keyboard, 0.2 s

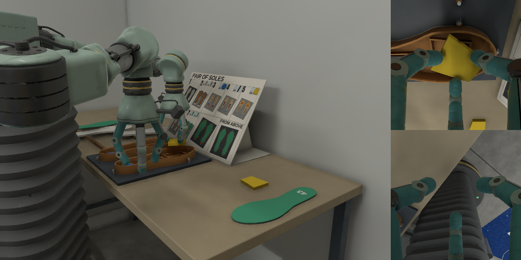R -122 246 669, -1 100 0, -74 -1 -68, 56, tips 0 -36 147, 31 18 147, -31 18 147. L -68 295 1024, 0 100 0, 44 0 90, 40, tips 0 29 147, 24 -13 146, -24 -14 147. Base. Camera 1176, 0 26 97, 100 1 0

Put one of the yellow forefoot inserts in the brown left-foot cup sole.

R> x1 L> a32 f1 w36 q13 x15
